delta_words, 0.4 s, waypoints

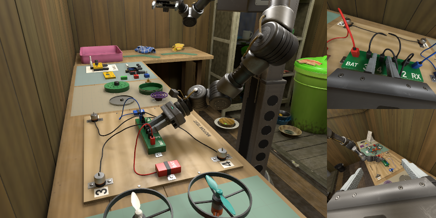R 5 8 1309, -11 25 -96, -99 -7 10, 110. L -49 403 719, -85 46 -27, -31 0 95, 27. Base. Camera 449, 0 41 91, 100 0 0

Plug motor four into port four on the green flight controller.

R right 0 L right 88 up 85 away 29 tipaway 2 tipright 6 B500500500
